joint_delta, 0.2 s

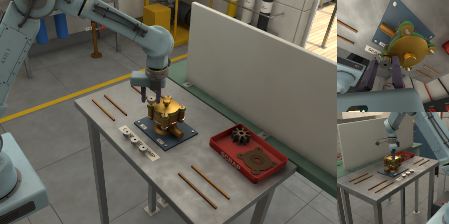R joints -8 31 -35 95 1 71 81, 560 -135 118, 0 0 -100, 73 -68 0, 34. Torso joints 479. Base. Camera 31 -811 717, 52 60 -60, 78 -63 4

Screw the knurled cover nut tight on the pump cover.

R546489582492453493266500 B500500500
